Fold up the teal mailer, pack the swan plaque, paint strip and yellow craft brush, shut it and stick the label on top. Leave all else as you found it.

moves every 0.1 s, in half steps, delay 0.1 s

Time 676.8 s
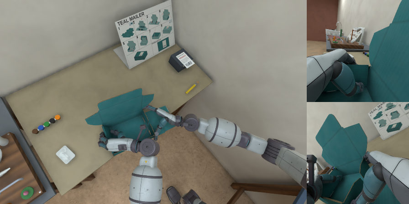C564 R528724319419538455450495586119t520463637i529655635m506646644e690687278 L479725305452567557586521547031t522469653i530418655m506419654e524702172

R498502516500488500500e490488528 L509500495500488500500i500504499
R499500520500486500500e485494522 L511500493500486500500t500499500
R498500522500486500500i501498501 L512502494500484500500t500498500i499505499
R498502519500484500500 L513502493500482500500i499505499m500501500
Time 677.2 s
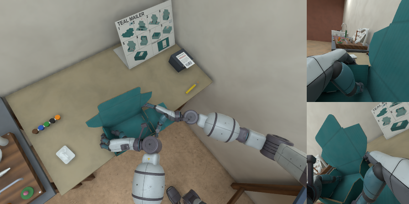C564 R528725323424538447442495581119t520463637i529654636m506646644e687686283 L480725303447567552580521556030t522469653i530418654m506418654e528703176

R497498520500484500500 L515500494500482500500
R498500519501486498500 L512500494499484502500t500499500i500504499
R497502513501488498500 L511500496499488502500t499500500i500503500
R498500509500492500500 L508500496500492500500m500499500
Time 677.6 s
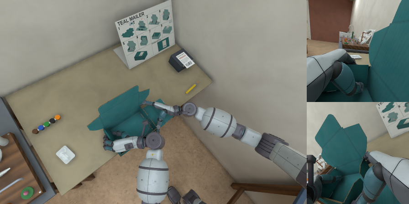C564 R528724326429538440434495575119t520463637i530653636m506645644e683687284 L482725302442567546575521563030t522469653i530418655m506419654e532704180

R499500504500496500500m500498501 L504500498500494500500t500501500
Li500503499
Li500502499
hold
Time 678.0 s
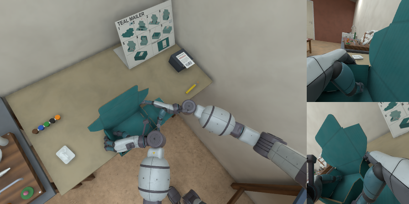C564 R528724327431538438432495573119t520463637i530653636m506645645e681687285 L483725301440567544572521566031t522470653i530418655m506418654e534704182

hold
Rt500501501m500499500 L500500500502502497500
R502498501t500501500m500499500 L498500499505504494500
R513494510t500500499i500501500m500501500 L498500499505504494500t500499500i500503499
R525486520i500501499m500501499 L498500499505504494500i500504499
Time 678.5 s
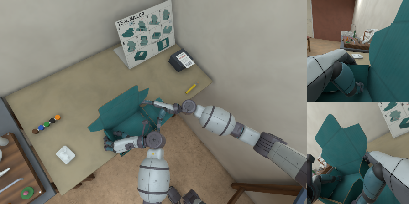C564 R528724327431538438432495573119t520463637i530653636m506645644e681687285 L483725301443568546574518565032t522470653i530418655m506418654e534704181

R533482523t500499498i500502498m500502498 L498500499505504494500t500498500
R535478520t500498497i500503497m500503497 L497500498507504495500i500504500m500501500
R538474513t501494495i500505496m500510492 L497500498507502495500t500497500
R537470509t501494495m500512489 L497500498505502494500i500502500
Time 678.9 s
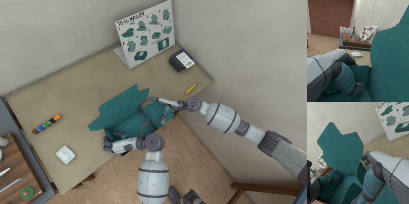C564 R535720331431538438432495573119t520461634i530656633m506648642e686685286 L483725301447568551576512563031t522470653i530420655m506419654e534704178

R523482503t501495497m500510492
Ri500501499m500505496
R500500500t501499499 Lt500499499
Lt500499500
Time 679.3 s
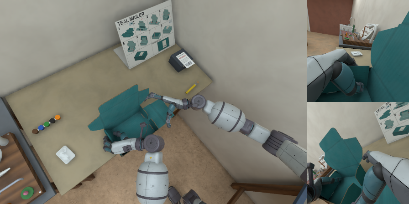C564 R539717332431538438432495573119t521456630i530659631m506660632e691682287 L483725301449569552577509563030t522469653i530420655m506419654e534705177

hold
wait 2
R500498503 L501502498i500501500
hold
hold
